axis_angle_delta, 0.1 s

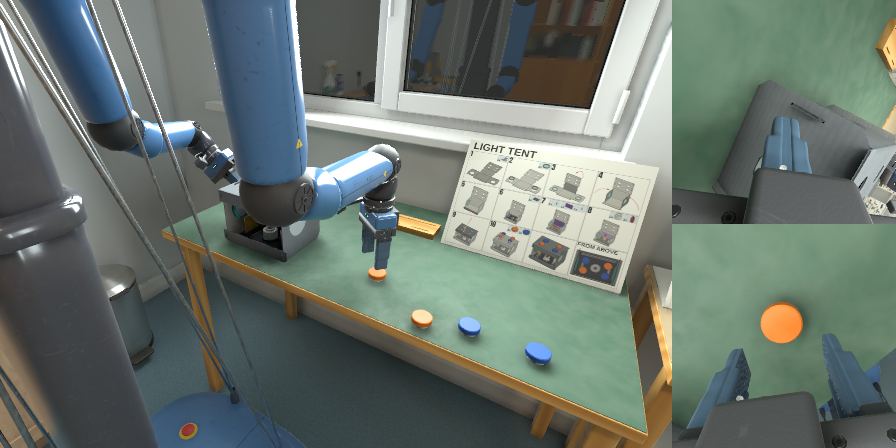R 420 -220 68, 0 0 -100, -64 -77 0, 64. L 486 250 99, 25 -66 -71, 25 -66 71, 0. Base. Camera -240 -523 528, 75 47 -47, 53 -84 2

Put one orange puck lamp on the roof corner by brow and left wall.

right position: 0.1 -0.1 -0.2; rotation: 0.00 -1.00 -0.05 0.1
left position: 0.0 0.0 0.0
base: 0.0 0.0 0.0
